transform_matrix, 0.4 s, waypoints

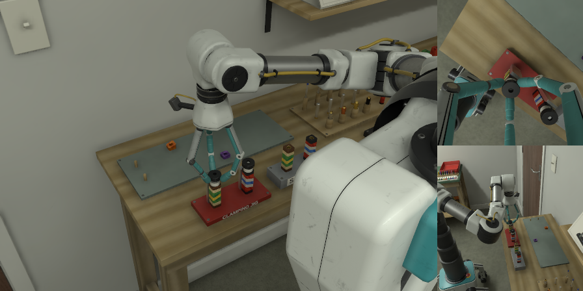R 465 -134 99, -1 1 -100, 2 -100 -1, 25, tips 0 -17 200, 16 10 199, -17 10 199. Camera -102 308 748, 61 -49 -62, -63 -78 -1
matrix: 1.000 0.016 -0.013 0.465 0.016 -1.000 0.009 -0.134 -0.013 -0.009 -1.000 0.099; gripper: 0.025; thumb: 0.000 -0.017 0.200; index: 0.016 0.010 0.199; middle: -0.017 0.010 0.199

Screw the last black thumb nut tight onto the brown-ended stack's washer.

matrix: 0.542 0.840 -0.007 0.467 0.840 -0.542 0.004 -0.134 0.000 -0.008 -1.000 0.097; gripper: 0.029; thumb: 0.000 -0.020 0.200; index: 0.018 0.012 0.199; middle: -0.018 0.011 0.199
